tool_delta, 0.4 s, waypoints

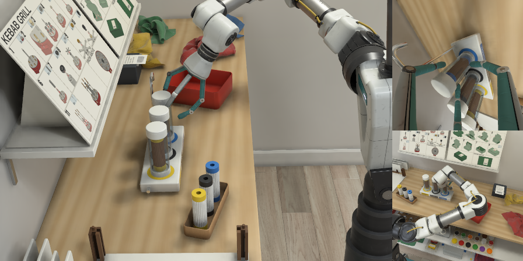R -128 907 1520, -58 81 -8, 52 30 -80, 72, tips 0 -42 199, 36 21 199, -37 22 199. Base. Camera 1042, -3 54 84, 100 5 0

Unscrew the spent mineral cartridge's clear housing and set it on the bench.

R465481473471547498499t500500500i499500500m500500500 B500500500
